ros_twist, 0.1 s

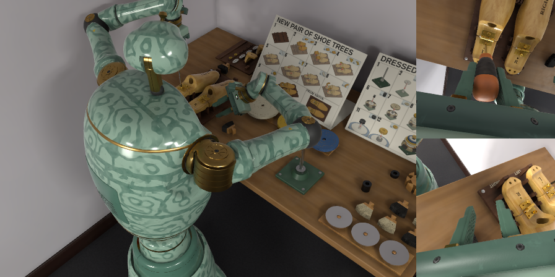R 376 116 961, -51 60 -62, 31 80 51, 33. L 383 359 1089, 1 1 -100, 17 -99 0, 29. Base. Camera -345 -805 1982, 41 57 -71, 77 -63 -6

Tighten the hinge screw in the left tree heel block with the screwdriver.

right_twist: {linear: {x: 0.000, y: 0.000, z: 0.000}, angular: {x: 0.00, y: 0.00, z: 0.00}}
right_gripper: {position: 0.033}
left_twist: {linear: {x: 0.000, y: 0.000, z: 0.000}, angular: {x: 0.00, y: 0.00, z: 2.08}}
left_gripper: {position: 0.019}
cmd_vel: {linear: {x: 0.000, y: 0.000}, angular: {z: 0.00}}
